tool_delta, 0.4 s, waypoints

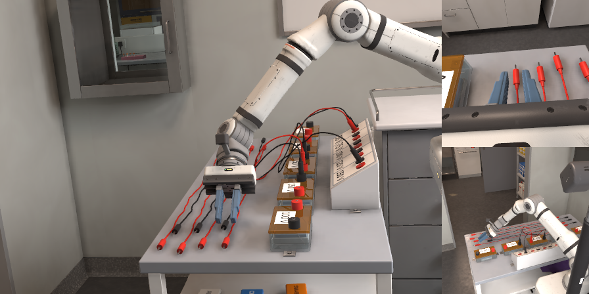R -29 461 1219, -14 57 -81, -98 0 17, 21. Camera 516, -2 25 97, 100 9 0

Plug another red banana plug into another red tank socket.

R483499532500500500500
